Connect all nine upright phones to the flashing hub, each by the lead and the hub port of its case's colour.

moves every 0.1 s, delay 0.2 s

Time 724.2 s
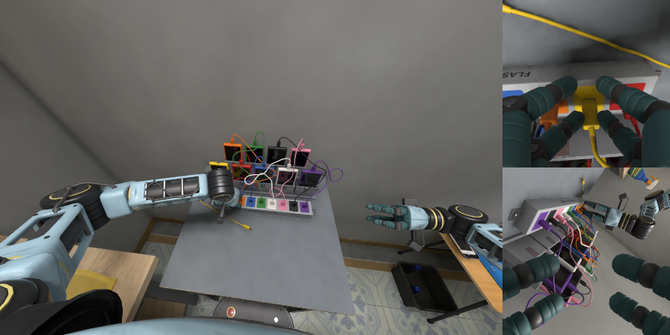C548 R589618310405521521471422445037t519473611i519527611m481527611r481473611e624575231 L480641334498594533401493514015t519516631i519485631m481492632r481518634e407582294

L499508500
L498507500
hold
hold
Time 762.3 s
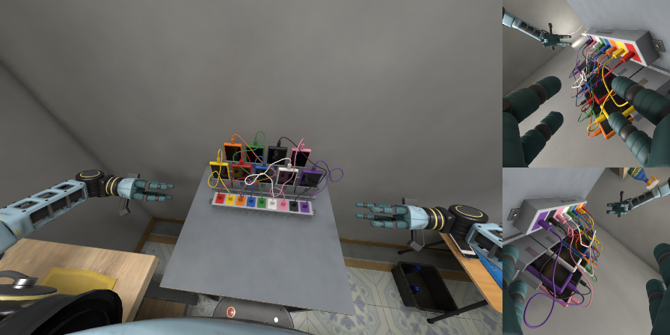C548 R588617311405522522469422445104t518440632i519561632m481561632r481439632e625572230 L430617329598521499484578560042t519529631i519471631m481470631r481529631e379571261

R475481500499506492500t500511500i500489500m500489500r500511500
R480486500500505494500t500511500i500488500m500489500r500511500
R486491501500504495500t500511500i500488500m500489500r500511500
R488493501500503496500t500511500i500488500m500489500r500511500
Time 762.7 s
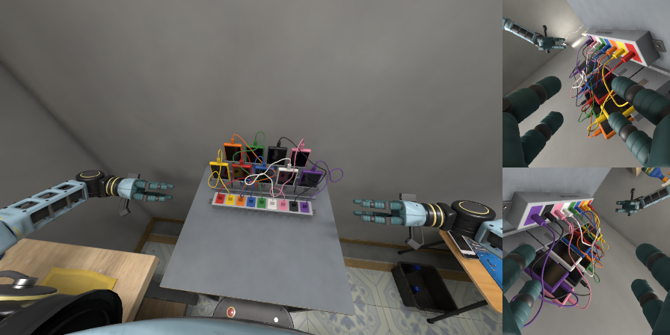C548 R581611311409531528459425448078t519453631i519547631m481548631r481452631e628561226 L430618329598521499484578560042t519529631i519471631m481470631r481529631e379572261

R487494501500502496500t500511500i500488500m500489500r500511500
R487493500499503496500t500512500i500488500m500488500r500512500
R482491501499505494500t500512500i500488500m500488500r500512500e501482498
R475488503499508491500t500513500i500488500m500488500r500512500e500483495
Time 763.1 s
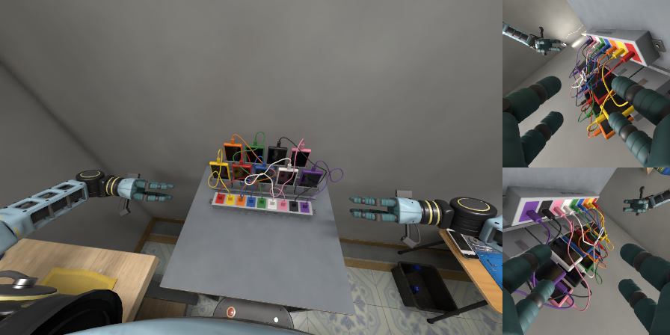C548 R576609312412536531453427450051t519466631i519534631m481536631r481464631e628554226 L430618329598521499484578560042t519529631i519471631m481470631r481529631e379572261

R468486506499509488500t500512500i500488500m500487500r500513500
R464486508499510486500t500506500i500495500m500489500r500511500
R462487508499511485500t500505500i500495500m500494500r500506500
R461488509499511485500t500503499i500496499m500496499r500504499
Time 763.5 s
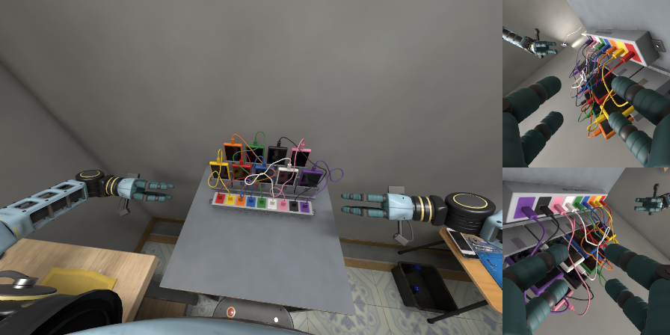C548 R568605314419546537441432456023t519481632i519520631m481522632r481478632e628549225 L430617329598521499484578560042t519529631i519471631m481470631r481529631e379571261

R460489510499511486500t500511496i500485495m500487495r500513495
R460490512500512486500t500501500i500498500m500498500r500502500e496552520
R462492515500513485500
R464494518500514484500
